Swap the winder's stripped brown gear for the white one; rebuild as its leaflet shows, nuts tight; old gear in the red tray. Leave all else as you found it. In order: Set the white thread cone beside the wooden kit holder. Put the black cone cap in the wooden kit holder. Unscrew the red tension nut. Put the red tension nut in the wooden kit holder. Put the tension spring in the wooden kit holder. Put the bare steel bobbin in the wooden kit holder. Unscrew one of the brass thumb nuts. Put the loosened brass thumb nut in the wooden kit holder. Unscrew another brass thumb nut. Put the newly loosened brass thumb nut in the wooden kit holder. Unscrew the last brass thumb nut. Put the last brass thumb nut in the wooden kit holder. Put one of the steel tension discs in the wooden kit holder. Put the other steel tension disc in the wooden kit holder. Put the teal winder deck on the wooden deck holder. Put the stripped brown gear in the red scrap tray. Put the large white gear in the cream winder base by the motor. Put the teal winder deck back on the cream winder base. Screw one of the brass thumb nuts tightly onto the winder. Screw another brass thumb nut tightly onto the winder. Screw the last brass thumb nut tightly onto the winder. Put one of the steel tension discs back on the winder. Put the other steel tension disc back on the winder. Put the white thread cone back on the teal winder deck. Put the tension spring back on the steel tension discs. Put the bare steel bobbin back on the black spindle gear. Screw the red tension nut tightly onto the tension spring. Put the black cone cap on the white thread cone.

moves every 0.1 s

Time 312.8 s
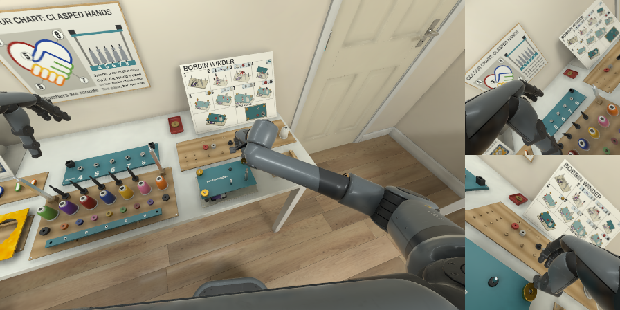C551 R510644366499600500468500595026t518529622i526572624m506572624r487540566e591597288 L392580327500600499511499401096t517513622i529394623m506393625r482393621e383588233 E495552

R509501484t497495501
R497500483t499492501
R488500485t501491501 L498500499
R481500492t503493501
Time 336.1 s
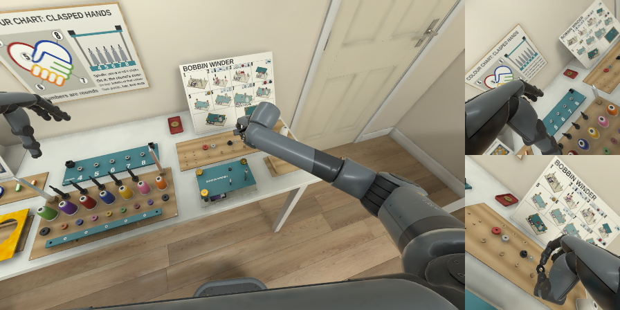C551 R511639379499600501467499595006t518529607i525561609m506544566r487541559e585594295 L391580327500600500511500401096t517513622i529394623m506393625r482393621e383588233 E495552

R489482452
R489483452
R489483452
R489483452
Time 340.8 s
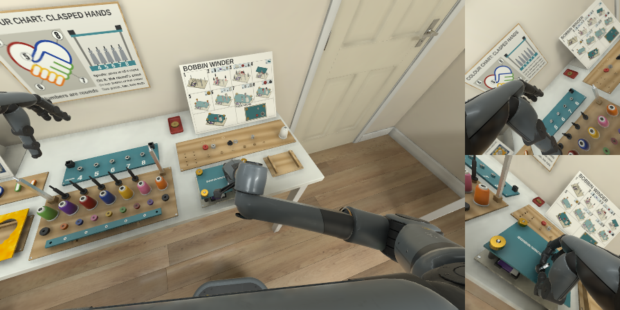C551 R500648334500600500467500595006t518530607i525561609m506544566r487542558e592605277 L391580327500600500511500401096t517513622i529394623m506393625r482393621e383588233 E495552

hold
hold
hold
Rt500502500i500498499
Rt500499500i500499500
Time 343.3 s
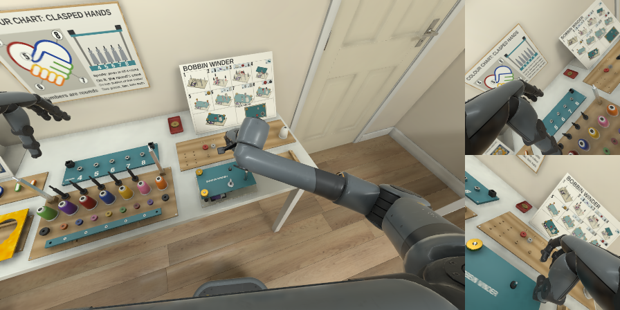C551 R501636362500600499467501595015t517525607i526568609m506544575r487540566e587597291 L391580327500600500511500401096t517513622i529394623m506393625r482393621e383588233 E495552

R504514552e481492518
R504514553e479491519
R504516552
R504519549
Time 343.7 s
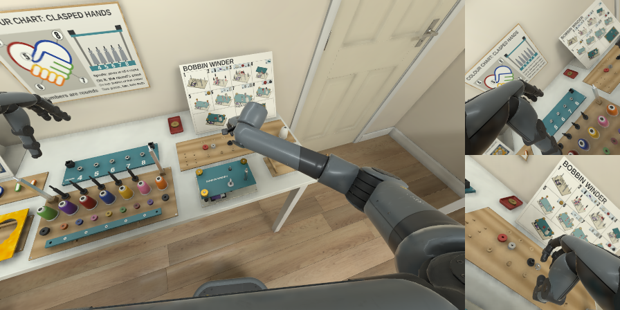C551 R503642382500600499467501594015t517525607i526568609m506544575r487540566e577593300 L391580327500600500511500401096t517513622i529394623m506393625r482393621e383588233 E495552

R504523537
R502526521
R501522508
R501511502
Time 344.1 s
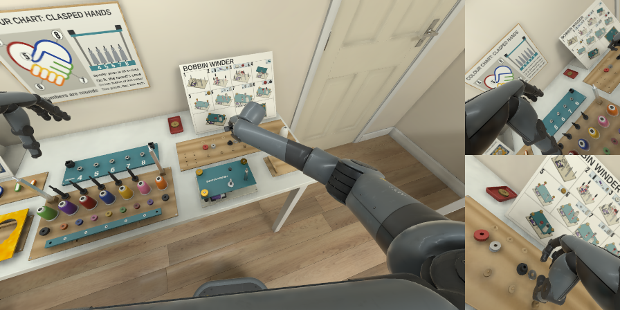C551 R503653396500600499467501595015t517525607i526568609m506544575r487540566e568593303 L392580327500600500511500401096t517513622i529394623m506393625r482393621e383588233 E495552

hold
hold
hold
hold
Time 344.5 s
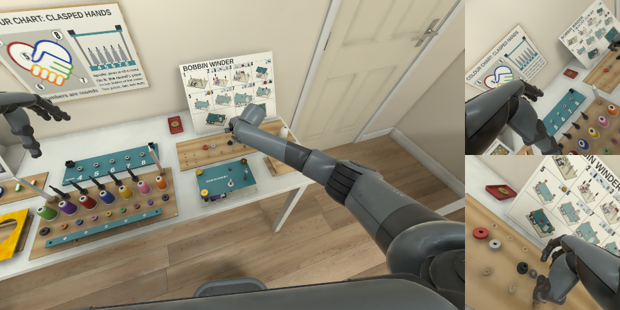C551 R504653396500600500467500595015t517525607i526568609m506544575r487540566e567593303 L391580327500600500511500401096t517513622i529394623m506393625r482393621e383588233 E495552

R500510500
R500520500
R500520499
R500514500
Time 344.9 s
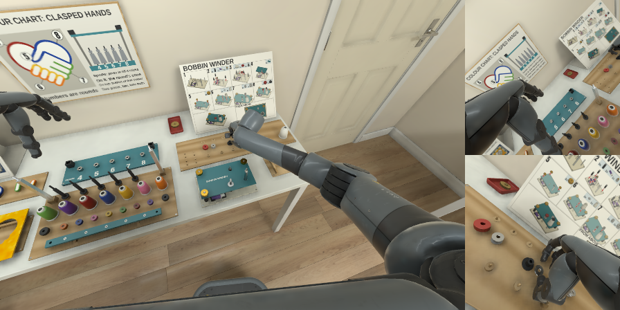C551 R503660396500600500467500595015t517525607i526568609m506544575r487540566e565594302 L391580327500600500511500401096t517513622i529394623m506393625r482393621e383588233 E495552

R500507500
hold
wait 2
Rt500502500i500498500
Rt500505500i500496500
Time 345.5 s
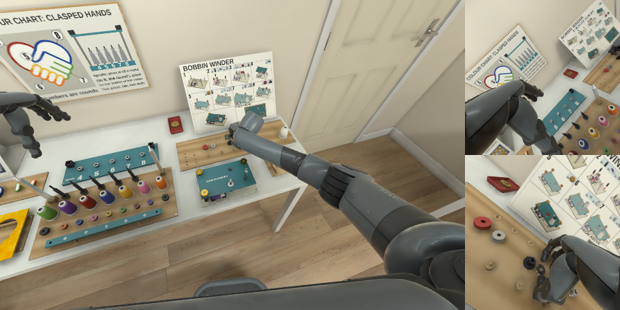C551 R503661396499600500467500595014t517525607i526567608m506544575r487540566e564595302 L391580327500600500511500401096t517513622i529394623m506393625r482393621e383588233 E495552

hold
Ri500496500
Ri500496500
Rt500501500i500496500
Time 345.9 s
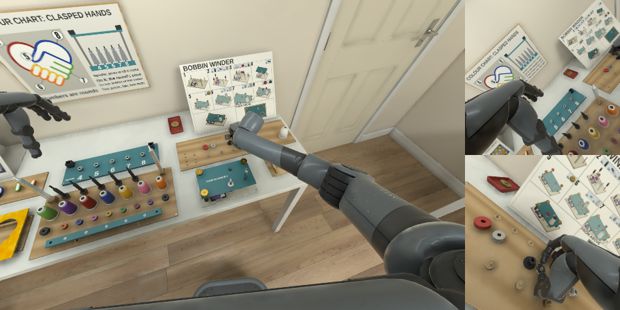C551 R503661396499600500467500595007t517530607i525562608m506544575r487540566e564595302 L391580327500600500511500401096t517513622i529394623m506393625r482393621e383588233 E495552

Rt500502501i500496501
Rt500499500i500499500
Rt500502499i500498499m500500498r500500498
Ri500498498m500500497r500500497
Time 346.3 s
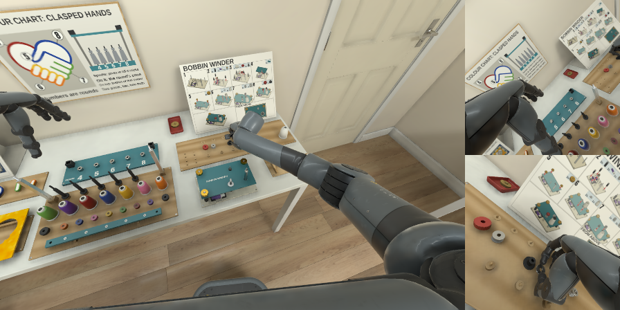C551 R503661396499600500467500595007t517529607i525561609m506544574r487540565e564595302 L391580327500600500511500401096t517513622i529394623m506393625r482393621e383588233 E495552

Rt501504499i500496499m500500497
Ri500496499m500500497r500500497
Rm500500497r500500497
Rm500500497
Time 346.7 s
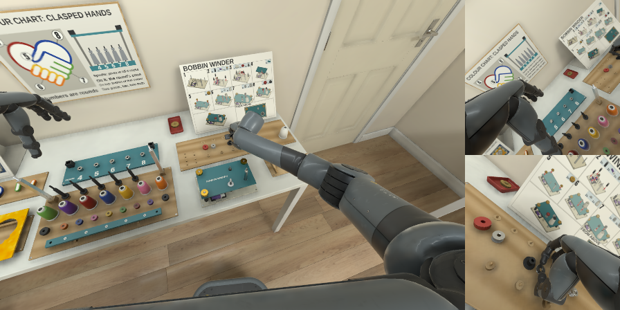C551 R503661396499600500467500595006t517529608i525561609m506544570r487540561e564595302 L391580327500600500511500401096t517513622i529394623m506393625r482393621e383588233 E495552

Rm500500497r500500497
hold
R500496500m500500497r500501498
R500490500
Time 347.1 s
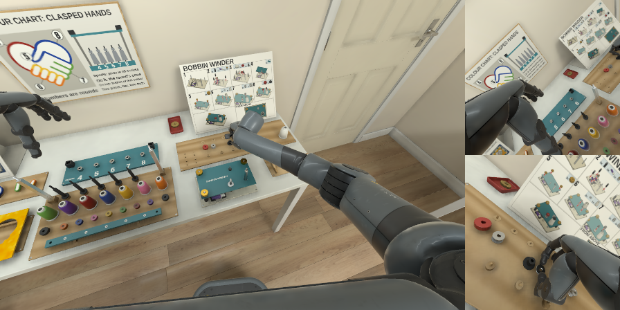C551 R503660396500600500467500595006t517529608i525561609m506544566r487541559e564595302 L391580327500600500511500401096t517513622i529394623m506393625r482393621e383588233 E495552

R500486500
R500485500
R500482499
R500478496e512494502
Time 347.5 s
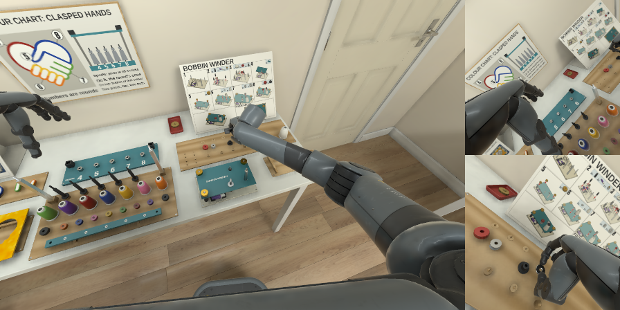C551 R504653396499600500467500595006t517529608i525561609m506544566r487541559e567594302 L391580327500600500511500401096t517513622i529394623m506393625r482393621e383588233 E495552

R499473484e521496497
R498470470e527501491
R498473458e529505485
R498478451e527507482
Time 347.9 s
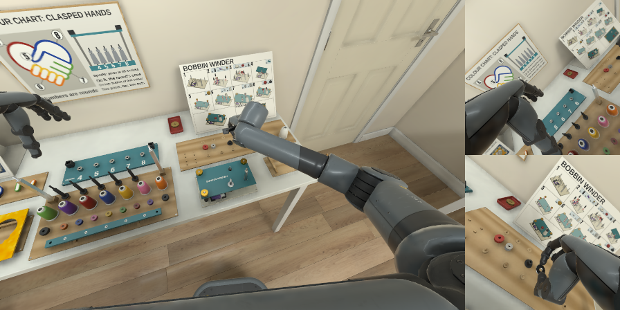C551 R503641381499600501467499595006t517529608i525561609m506544565r487541558e578594299 L391580327500600500511500401096t517513622i529394623m506393625r482393621e383588233 E495552

R497480448e524507482
R497480448e521506483
R497480449e518505484
R497480449e515504485
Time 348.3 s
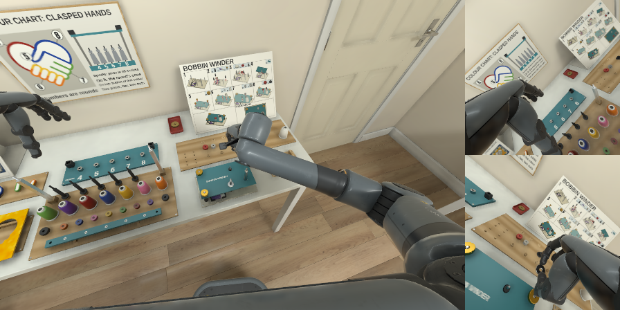C551 R502632359499600501467499595006t517529608i525561609m506544565r487541558e588597291 L391580327500600499511499401096t517513622i529394623m506393625r482393621e383588233 E495552

R497479448e512504486
R497482449e510504487
R497498455e508507486
R498516464e505510483
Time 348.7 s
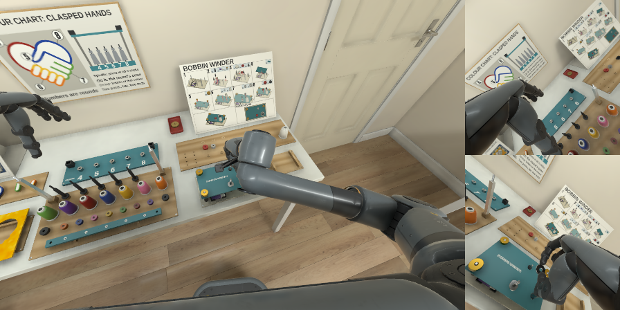C551 R501628338499600501467499595006t517529608i525561609m506544565r487541558e593599285 L391580327500600500511500401096t517513622i529394623m506393625r482393621e383588233 E495552

R499526480e503509485
R499528493e501506490
R500519499
hold
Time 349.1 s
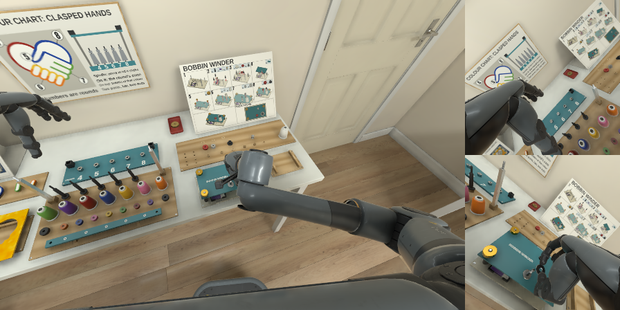C551 R501637335500600500468500595006t517529608i525561609m506544565r487541558e594602279 L391580327500600500511500401096t517513622i529394623m506393625r482393621e383588233 E495552

hold
hold
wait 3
R496502498
R493504497
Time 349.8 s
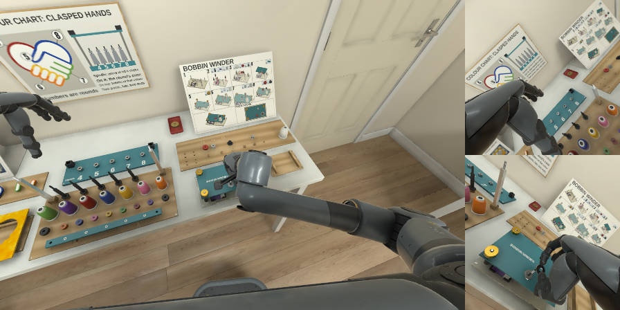C551 R500638334500600500467500595006t517529608i525561609m506544565r487541558e594602279 L391580327500600500511500401096t517513622i529394623m506393625r482393621e383588233 E495552

R495506498
R498506500
R500506500
R501506500
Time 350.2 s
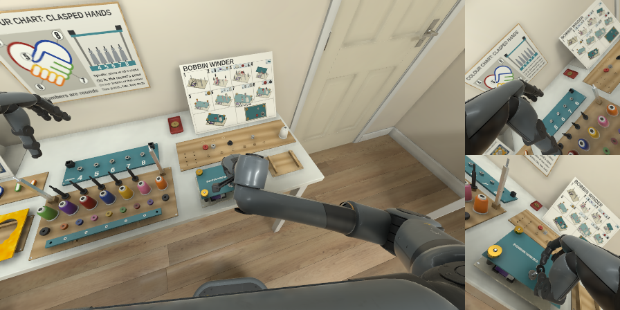C551 R499641334500600500467500595006t517529608i525561609m506544565r487541558e592603279 L391580327500600500511500401096t517513622i529394623m506393625r482393621e383588233 E495552

hold
R500501499
hold
hold
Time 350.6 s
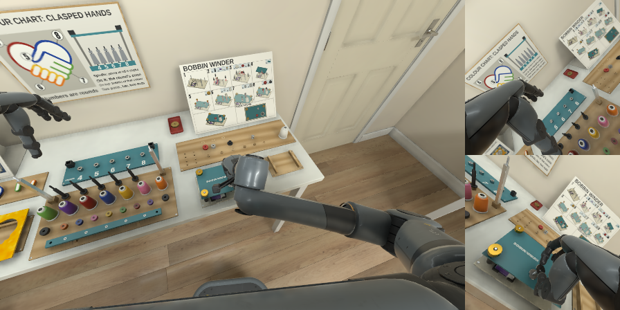C551 R499641334500600500467500595006t517530608i525561609m506544565r487541558e593604279 L391580327500600500511500401096t517513622i529394623m506393625r482393621e383588233 E495552

R500505500
R500509500
R500509499
R500507499
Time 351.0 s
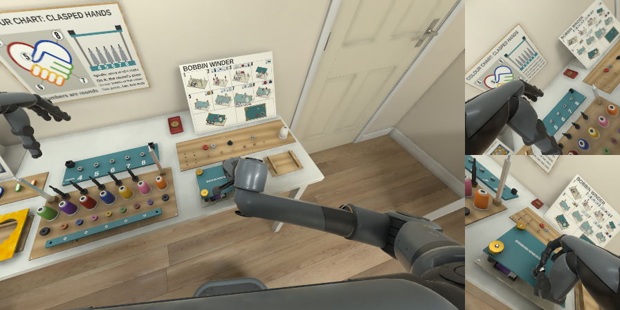C551 R499644334500600500467500595006t517529608i525561609m506544565r487541558e592604278 L391580327500600500511500401096t517513622i529394623m506393625r482393621e383588233 E495552

R500504500
R500503499500501500500
hold
hold
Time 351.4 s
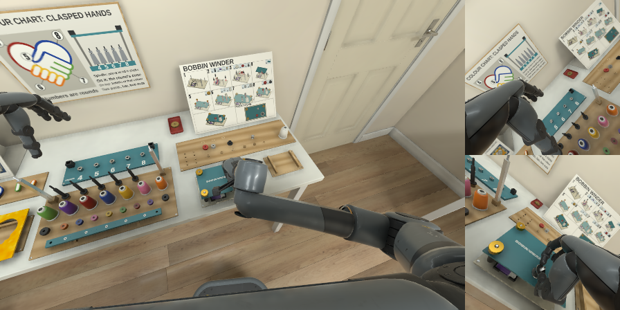C551 R499644334500600501468499595006t517529608i525561609m506544565r487541558e592605278 L391580327500600500511500401096t517513622i529394623m506393625r482393621e383588233 E495552

R500500500
R499498501
R499500501
R500503500
